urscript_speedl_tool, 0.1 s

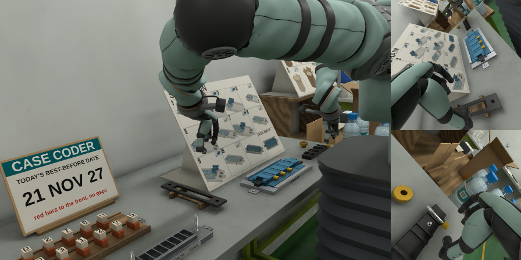R 452 361 1157, 0 100 -1, 63 0 77, 33, tips 12 8 92, 13 71 93, 6 37 62. L 20 244 760, 0 100 1, -37 1 -93, 33, tips 13 -8 92, 13 -71 92, 5 -37 62. Base. Camera 395, -1 25 97, 100 5 0

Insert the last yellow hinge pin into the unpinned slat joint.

speedl(in_tool([0.003, 0.004, 0.010, 0.00, 0.00, 0.00]), a=5) # right
rq_move(165) # right
set_thumb([0.005, 0.026, -0.010]) # right
set_index([0.005, -0.025, -0.005]) # right
set_middle([0.000, 0.000, 0.000]) # right
speedl(in_tool([0.000, 0.000, 0.000, 0.00, 0.00, 0.00]), a=5) # left
rq_move(149) # left
set_thumb([0.000, 0.000, 0.000]) # left
set_index([0.000, 0.000, 0.000]) # left
set_middle([0.000, 0.000, 0.000]) # left
set_base([0.000, 0.000, 0.00])
